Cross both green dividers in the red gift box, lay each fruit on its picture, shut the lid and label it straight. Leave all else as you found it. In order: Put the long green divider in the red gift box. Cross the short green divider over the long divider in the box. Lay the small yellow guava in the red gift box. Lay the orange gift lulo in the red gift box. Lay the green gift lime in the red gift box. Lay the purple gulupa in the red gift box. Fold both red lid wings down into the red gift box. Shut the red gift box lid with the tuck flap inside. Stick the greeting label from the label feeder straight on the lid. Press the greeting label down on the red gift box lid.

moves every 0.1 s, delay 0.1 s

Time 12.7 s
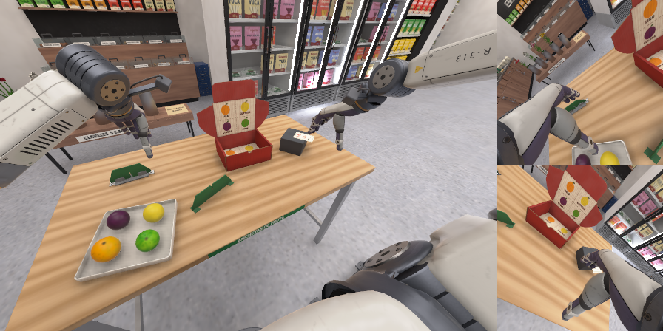C540 R559571370500600500452500588096t515488623i521606624m504606625r487607622l472604602e598491279 L424566352500600500548500412096t515512623i521394624m504394625r487393622l472396602e389550269 E472540

hold
Lm500502500
Li498500500m500519499r500511501l500502501
Li496500500m500544485r500542494l502524507
Li495500500m501555462r502564467l506554496
Lm502542456r503552448l507562468
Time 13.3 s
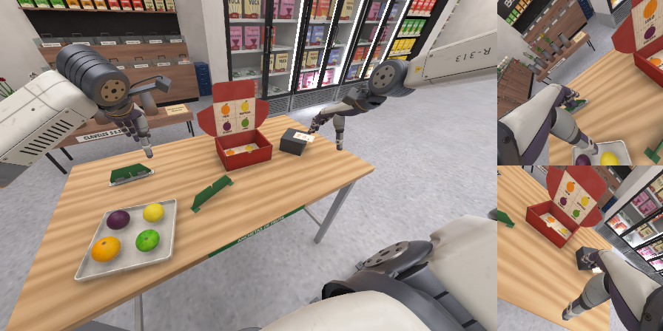C540 R559571370500600500452500588096t515488623i521606624m504606625r487607622l472604602e598491279 L424566352500600500548500412086t515512623i518395624m504427618r487422620l473410608e389550269 E472540

Li498500500m502519468r502524453l504538454
Lm501504487l502512463
Lm501501494l500499483
Lm500500495r500500498
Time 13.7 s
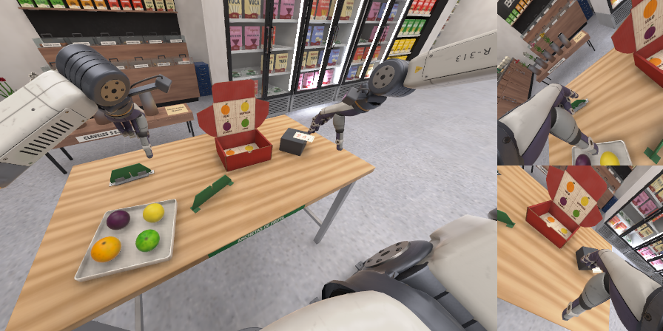C540 R559571370500600500452500588096t515488623i521606624m504606625r487607622l472604602e598491279 L424566352500600500548500412071t515512623i516395624m506456579r490460568l478461563e389550269 E472540

R500498500 L500498500r500500499
R500493500e500493500 L500493500m500500498e500493500
R500486500e500485500 L500486500l501500499e500486500
R500479500e500479500 L500479500e500479500
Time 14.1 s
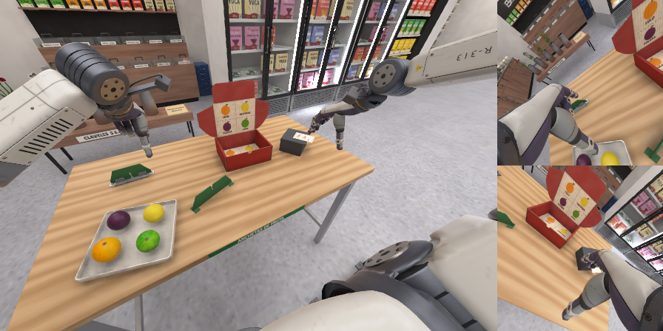C540 R559571370500600500452500588096t515488623i521606624m504606625r487607622l472604602e598492278 L424566352500600500548500412071t515512623i516395624m506456574r490460567l478461560e389551269 E472540

R500475499e500478499 L500475500e501476500
R500472500e500477498 L500472500e501475501
R500476500e500477499 L500475500e500477500
R500477500e500477500 L500476500e500477500
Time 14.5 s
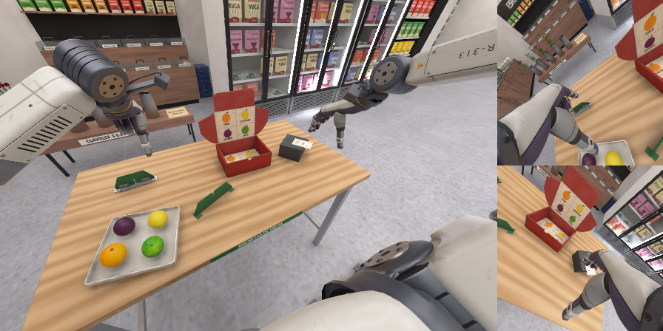C540 R559569370500600500452500588096t515488623i521606624m504606625r487607622l472604602e598492278 L424564352500600500548500412071t515512623i516394624m506456574r490460567l479461560e389551269 E472540

R500478500e500477500 L500478500e500477500
R500478501e500478500 L500478500e500478500
R500478500e500478500 L500478500e500478500
R500478500e500478500 L500477500e500478500
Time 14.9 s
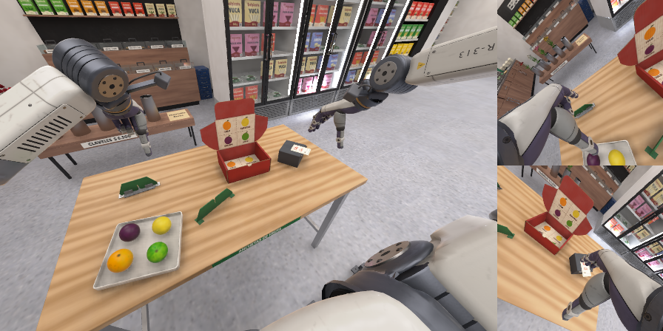C540 R559570370500600500452500588096t515488623i521606624m504606625r487607622l472604602e598491278 L424564352500600500548500412071t515512623i516394624m506456574r490460567l479461560e390550269 E472540

R500479500e500478500 L500479500e500478500
R500480500e500479501 L500480500e500479500
R500479500e500478500 L500479500e500479500
R500479500e500478500 L500479500e500479500
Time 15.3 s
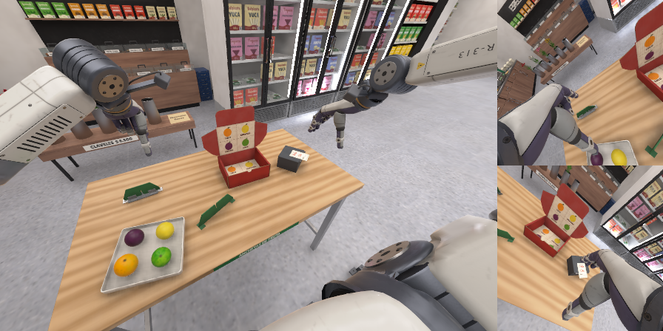C540 R559570370500600500452500588096t515488623i521606624m504606625r487607622l472604602e597492278 L424564352500600500548500412071t515512623i516394624m506456574r490460567l479461560e389551269 E472540

R500483500e500479502 L501483500e499481499
R500489500e501484503 L500489500e499486499
hold
hold
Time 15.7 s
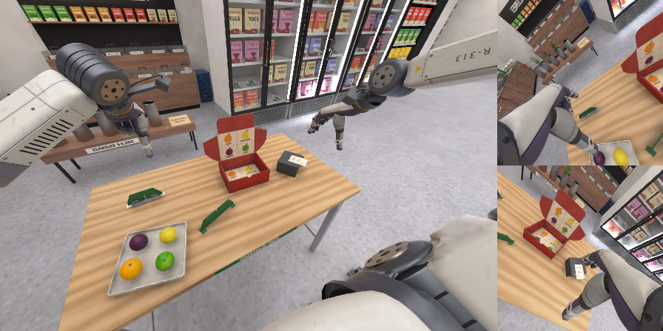C540 R559572370500600500452500588096t515488623i521606624m504606625r487607622l472604602e598492279 L424566352500600500548500412071t515512623i516394624m506456574r490460567l479461560e389551269 E472540

hold
hold
hold
hold
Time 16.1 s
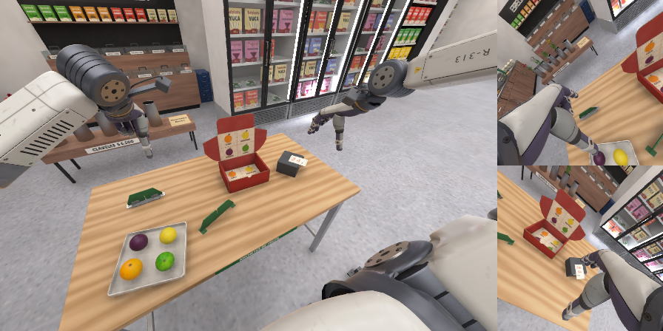C540 R559572370500600500452500588096t515488623i521606624m504606625r487607622l472604602e598492279 L424566352500600500548500412071t515512623i516394624m506456574r490460567l479461560e389551269 E472540

B500495494
B500485482
B500472466
B501460452
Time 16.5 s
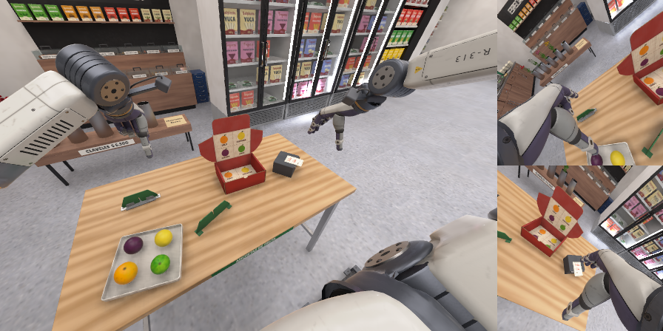C540 R559571370501600500452500588096t515488623i521606624m504606625r487607622l472604602e599492279 L424566352501600500548500412071t515512623i516394624m506456574r490460567l479461560e391551270 E472540

B503449439
L505500502 B505441431
B508436425
R501500500 B512436423
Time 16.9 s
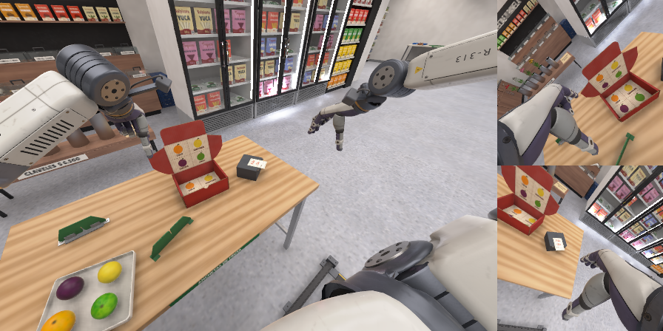C540 R559571370500600500452500588096t515488623i521606624m504606625r487607622l472604602e594492279 L424566352500600500548500412071t515512623i515394624m506456574r490460567l479461560e386551264 E472540

B515439425
B517444430
B517453439
B515464452
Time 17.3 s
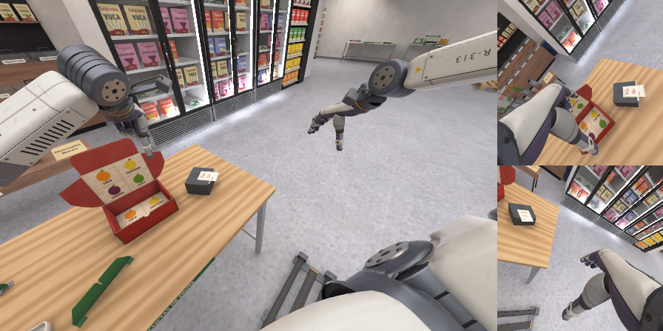C540 R559572370499600500452500588096t515488623i521606624m504606625r487607622l472604602e594492278 L424566352500600500548500412071t515512623i515394624m506456574r490460567l479461560e386551264 E472540

B512475465
B507486481
hold
hold
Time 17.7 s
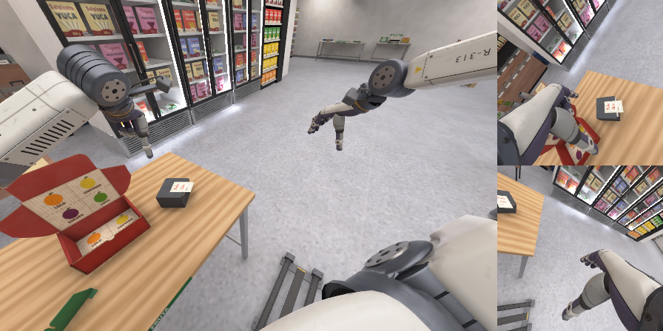C540 R559572370499600500452500588096t515488623i521606624m504606625r487607622l472604602e597492278 L424566352500600500548500412071t515512623i515394624m506456574r490460567l479461560e388550268 E472540

hold
hold
hold
hold
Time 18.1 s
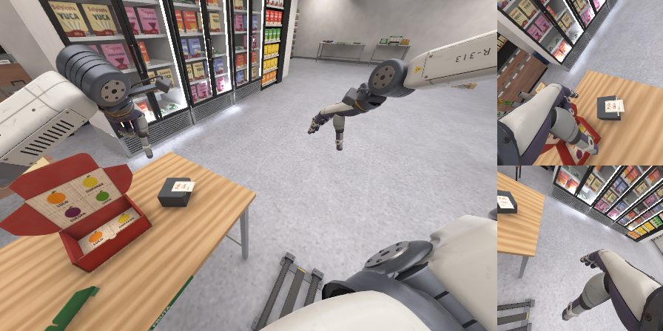C540 R559571370500600500452500588096t515488623i521606624m504606625r487607622l472604602e598492279 L424566352500600500548500412071t515512623i515394624m506456574r490460567l479461560e389551270 E472540

hold
hold
hold
hold
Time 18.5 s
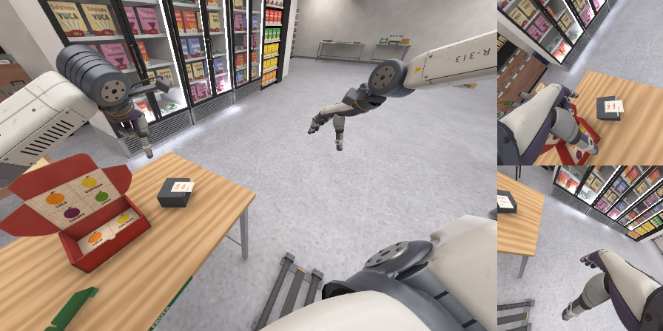C540 R559571370500600500452500588096t515488623i521606624m504606625r487607622l472604602e598492279 L424566352500600500548500412071t515512623i515394624m506456574r490460567l479461560e389551269 E472540

E502500
E515500
E541501
E575503
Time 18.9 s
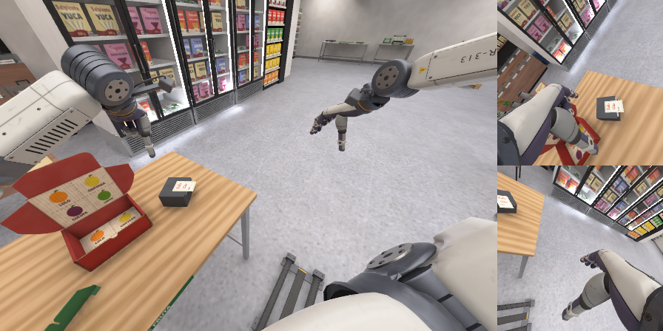C540 R561571369500600500453500588096t515488623i521606624m504606625r487607622l472604602e598492278 L425566353500600500547500412071t515512623i515394624m506456574r490460567l479461560e390551270 E472540

E607504
E634504
E650505
E656505
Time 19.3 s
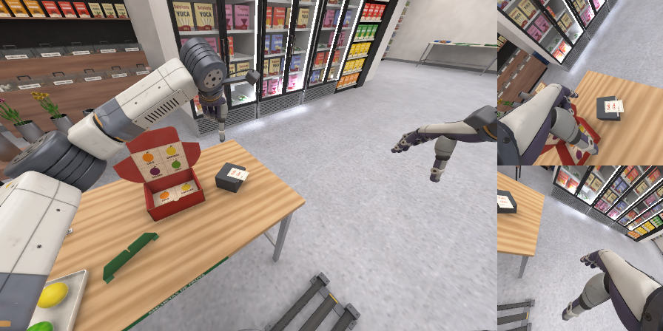C541 R616571328500600500496500600096t515488623i521606624m504606625r487607622l472604602e609491229 L487566373500600500504500400071t515512623i515394624m506456574r490460567l479461560e419550314 E498541

E649505
E630504
E602503
E566502
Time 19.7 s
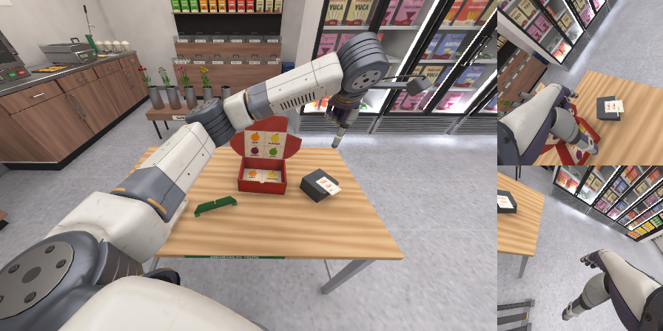C542 R651571244500600500554500584096t515488623i521606624m504606625r487607622l472604602e589491166 L570565354500600500446500416071t515512623i515394624m506456574r490460567l479461560e481550344 E533542

hold
hold
hold
hold
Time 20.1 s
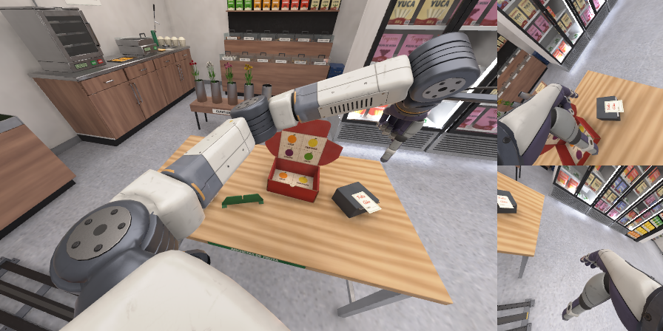C542 R651571218500600500567500574096t515488623i521606624m504606625r487607622l472604602e577491152 L590565340500600500433500426071t515512623i515394624m506456574r490460567l479461560e501550346 E543542

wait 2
L490506502500498500500t500498501i500502501
L479513505500495499500t500488501i500511501
L466522510499492499500
L458526512499490498500t500487501i500514501
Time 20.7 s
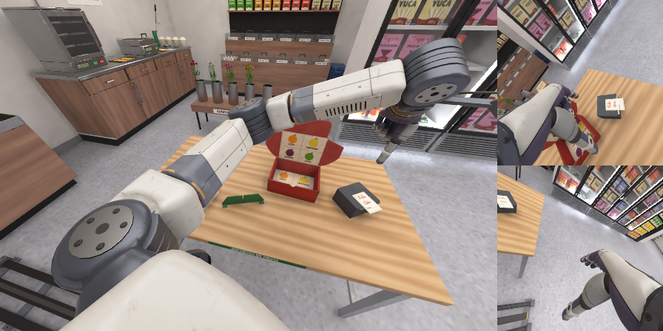C542 R651571218500600500567500574096t515488623i521606624m504606625r487607622l472604602e577491151 L587568341500600500435500424067t515510624i516398625m506456574r490460567l479461560e497552348 E543542

L453530512499488498500i500513500
L454529511499489499500t500494498i500513500
L459526510498490499500t500491500i500511500e462515509
L464524509498492499500t500489500i500505500
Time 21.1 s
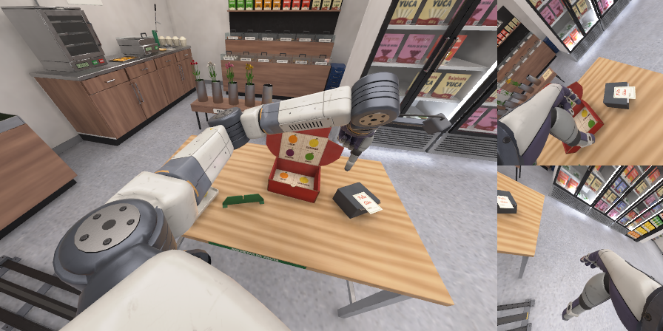C543 R651571217500600500567500574096t515488623i521606624m504606625r487607622l472604602e577491151 L571578344503600499446501416046t515497625i516414626m506456574r490460567l479461560e482561353 E543542

L466523509498492499500t500488500i500505500
L464524509498492499500t500498500i500504500r500499499
L459527510497490499500t501489499i501515498m500500498r500499498l500500498
L455530511497489498500t500501500i500501500m499500500r500499500l500500501
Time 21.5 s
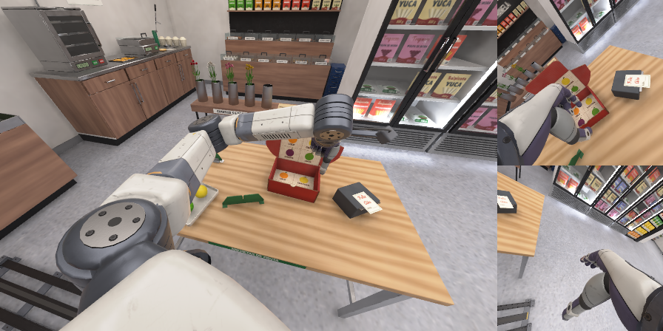C542 R651571217500600500567500574096t515488623i521606624m504606625r487607622l472604602e577491151 L554589348506600497458500409029t515484625i516424625m506456574r490460566l479461560e466567355 E543542

L453532512497488498500t500487498i500510498m500500499r500500499l500500499
L452533512497488498500t499501500i499493501m500500501r500500501l500500501e444506493
L452533511498487497500
L452533511498486497500m500500501
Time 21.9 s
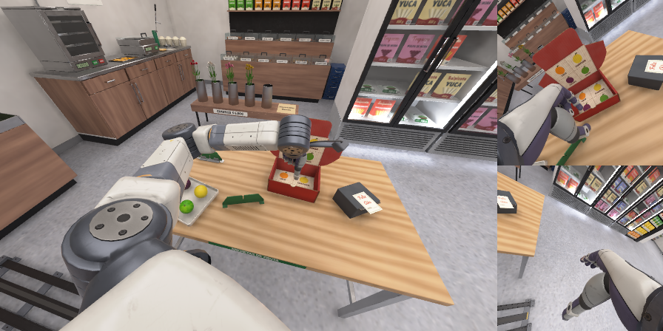C542 R651571217500600500567500574096t515488623i521606624m504606625r487607622l472604602e577491151 L536602353510599494473497404017t515477624i516432624m506457573r490460565l479461559e446572353 E543542

L452533510498485497500i500498500
L452533510499485497500
L453533510500484497500
L455532510500483498500
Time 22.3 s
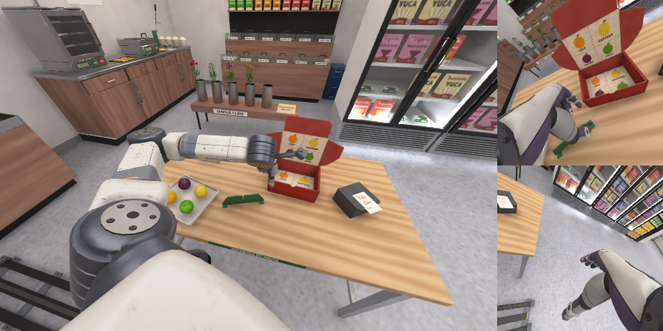C542 R651571217500600500567500574096t515488623i521606624m504606625r487607622l472604602e577491151 L516615357516599495493496400025t515481624i515425625m506457574r490460566l478461560e424572347 E543542

L460530509500484498500
L467528507501485498500
L475525505501486498500
L482521503501488499500
